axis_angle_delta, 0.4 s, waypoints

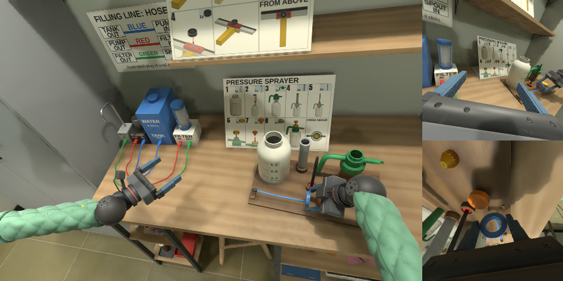R 708 -456 62, 22 53 -82, -97 1 -26, 58. L 637 8 208, 88 -47 -10, -47 -88 1, 110. Base. Camera 276 -404 842, 59 35 -73, 31 -93 -19

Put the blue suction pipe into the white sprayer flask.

right position: 0.5 -0.4 10.2; rotation: -1.00 -0.05 -0.01 6.3; gripper: 4.8
left position: 0.0 0.0 0.0
base: 0.0 0.0 0.0
